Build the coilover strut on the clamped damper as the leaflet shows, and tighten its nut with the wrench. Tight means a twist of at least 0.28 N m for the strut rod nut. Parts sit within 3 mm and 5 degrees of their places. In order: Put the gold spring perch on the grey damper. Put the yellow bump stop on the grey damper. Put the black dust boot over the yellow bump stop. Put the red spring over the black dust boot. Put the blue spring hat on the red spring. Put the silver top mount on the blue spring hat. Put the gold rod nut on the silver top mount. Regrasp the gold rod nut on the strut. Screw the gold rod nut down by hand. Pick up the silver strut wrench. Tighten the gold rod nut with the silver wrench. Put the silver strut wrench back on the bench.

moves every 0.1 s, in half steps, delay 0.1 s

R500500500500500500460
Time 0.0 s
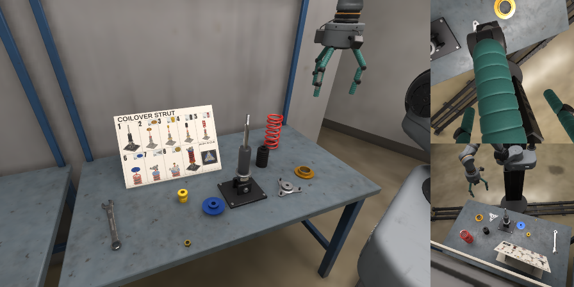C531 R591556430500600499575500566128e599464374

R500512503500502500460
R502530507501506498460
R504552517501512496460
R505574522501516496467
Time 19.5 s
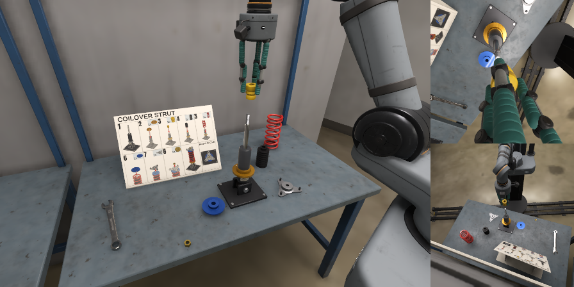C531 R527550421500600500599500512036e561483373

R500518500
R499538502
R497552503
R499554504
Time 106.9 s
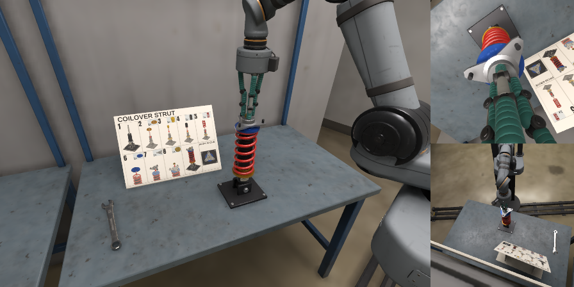C531 R527572422500600501414500448022e560483374

hold
R500500500500498500500
R500500500500464500500
R500500500500422500500
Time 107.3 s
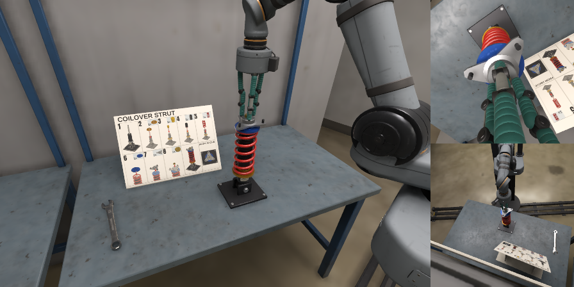C531 R527572422500600501417500445028e560483374

R500500500501398498500
R502500501501394498500
R500500500500394500500
R500500500500394500500
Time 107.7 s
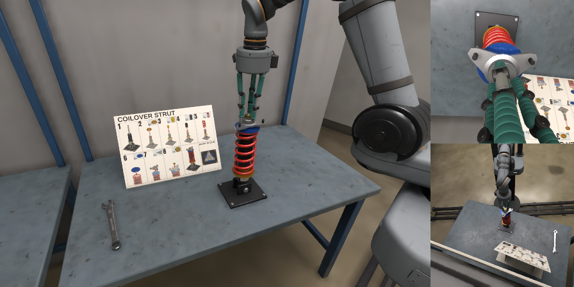C531 R527572422500600501476501403028e561483375

R500500500500392500500
R500500500501392498500
R500500500501394498500
R500500500500394500500
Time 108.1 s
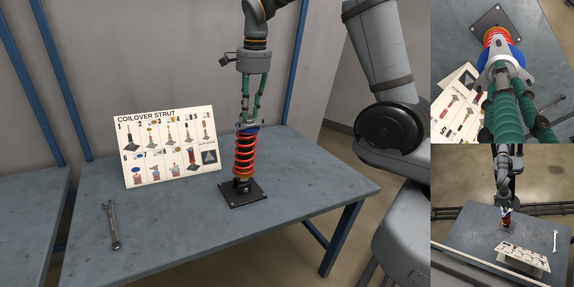C531 R527572422500600501554501416028e563482377

R500500500500394500500
R502500501500394500500
R500500500498394499500
R500500500498394499500
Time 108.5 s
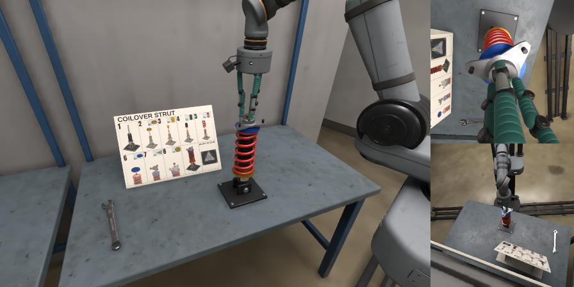C531 R527572422500600501598500481028e565482378

R500500500500394500500
R500500500500394500500
R500500500501394498500
R500500500501394498500
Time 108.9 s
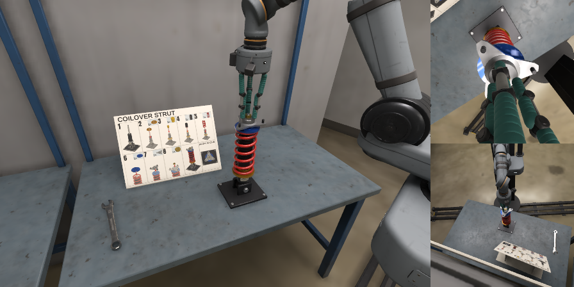C531 R527572422500600501582500557028e567482380

R500500500500394500500
R500500500500394500500
R500500500500392500500
R500500500500392500500
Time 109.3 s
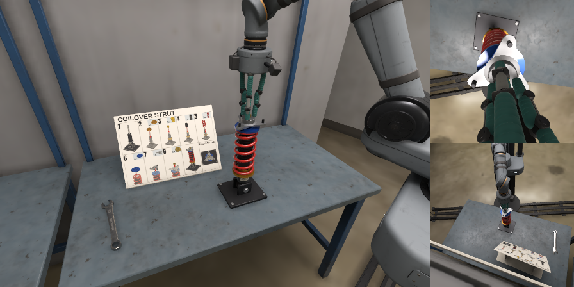C531 R527572422500600501515499599028e569482382

R500500500501394498500
R500500500501394498500
R500500500500394497500
R500500500498398499500
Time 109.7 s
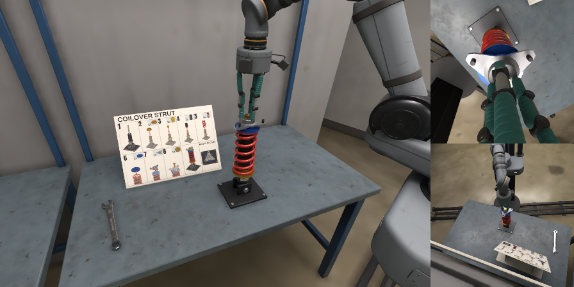C531 R527571422500600501439499579028e571482383

R500500500500430500500
R500500500500472500500
hold
hold
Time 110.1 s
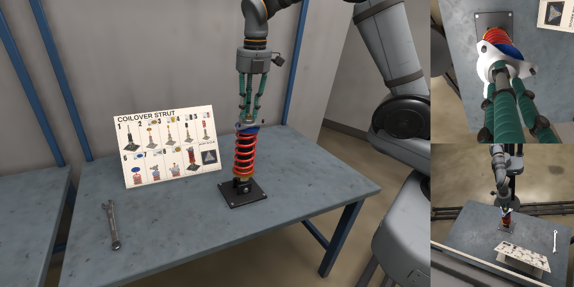C531 R527572422500600500412500548028e571483384

R500500500500500500487
hold
hold
hold
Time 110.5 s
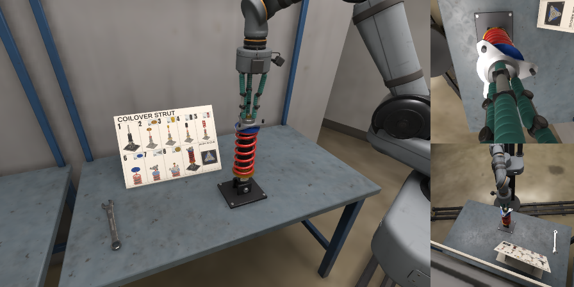C531 R527572422500600500412500548024e571483384

R500500500500504500500
R500500500500536500500
R500500500499576502500
R500500500499598502500
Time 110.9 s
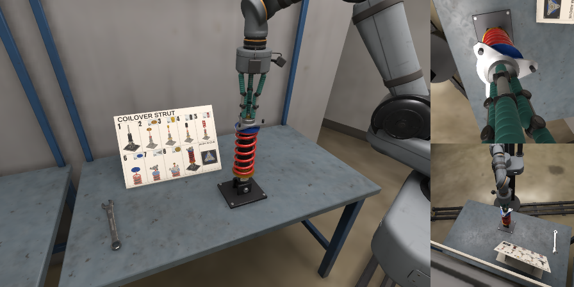C531 R527572422500600500423500564018e571483384

R500500500500604500500
R500500500500604500500
R500500500499604502500
R500500500499604502500
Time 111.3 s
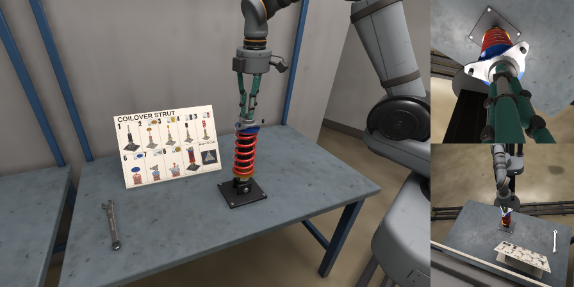C531 R527572422500600501490499599018e570482383

R500500500499604502500
R500500500500602500500
R500500500500602500500
R500500500500604500500
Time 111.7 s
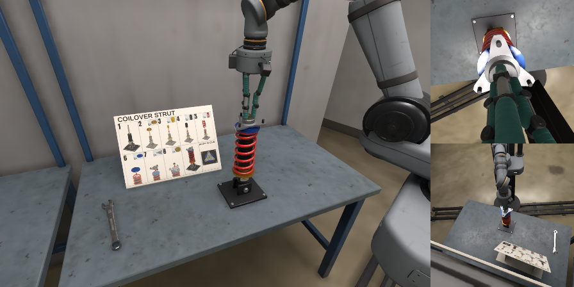C531 R527572422500600500563500578018e568482381

R500500500499604502500
R500500500500604503500
R500500500502604501500
R500500500500604500500
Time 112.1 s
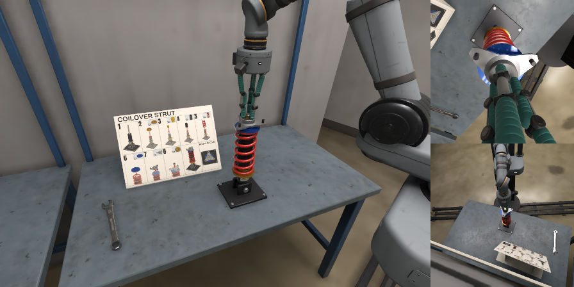C531 R527572422500600500599500510018e566482380

R500500500500602500500
R500500500499602502500
R500500500499604502500
R500500500500604500500
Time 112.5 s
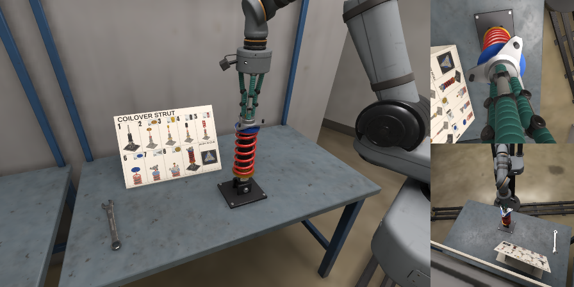C531 R527572422500600500578500437018e565482378

R500500500500604500500
R500500500500604500500
R500500500500602500500
R500500500500582500500
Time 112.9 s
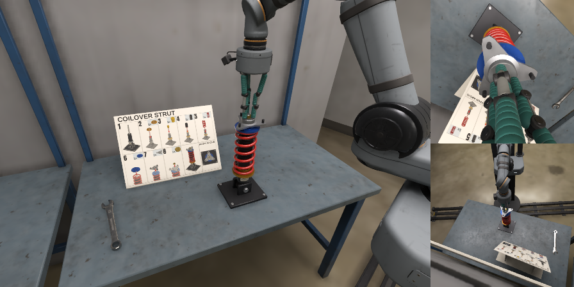C531 R527572422500600501511501401018e563482376

R500500500500558500500
R500500500500544500500
R500500500499540502500
R500500500499528502500
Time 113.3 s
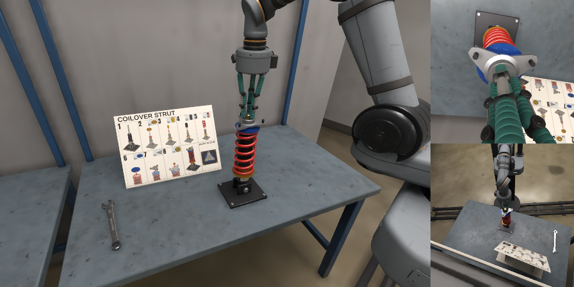C531 R527572422500600501468501405018e561483375

hold
hold
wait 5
R500500500500500500510
hold
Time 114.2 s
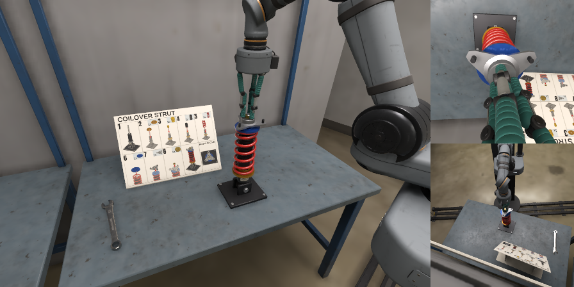C531 R527572422500600500460500408018e561483375

hold
hold
hold
hold
